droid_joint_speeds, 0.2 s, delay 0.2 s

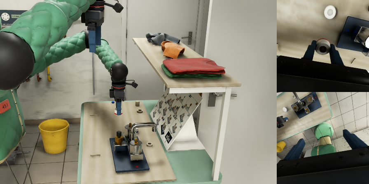R joints 127 40 -83 113 129 -105 80, 538 -96 1376, 0 0 -100, 0 -100 0, 110. L joints 110 61 -110 129 95 -82 77, 591 258 970, 0 0 -100, 18 -98 0, 38. Torso joints 616. Camera 712 -1148 1593, -2 94 -35, 100 3 3

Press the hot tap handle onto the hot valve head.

[0.01, -0.01, 0.00, 0.00, 0.00, 0.00, 0.00, 0.00, 0.04, -0.51, 0.14, -0.27, 0.21, 0.00, 0.21, 0.73, -0.003]
